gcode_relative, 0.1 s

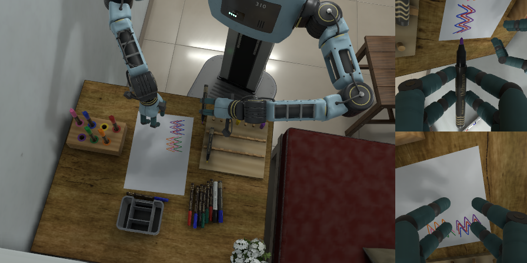R 526 -149 67, -1 9 -100, -99 -11 0, 26, tips 19 -21 131, 19 21 131, -19 20 131, -19 -20 131. L 432 -2 119, -7 -75 -66, 53 -59 61, 6, tips 19 11 129, 19 -12 130, -19 -12 130, -19 11 130. Base. Camera 957 171 1235, -36 -13 -93, -44 90 4

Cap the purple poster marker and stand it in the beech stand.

T1 G91 G1 X-9.1 Y21.3 Z2.7 A2.5 B0.2 C1.1 S25.7
T2 G91 G1 X-0.9 Y20.6 Z8.6 A0.6 B-3.1 C-1.6 S0.0
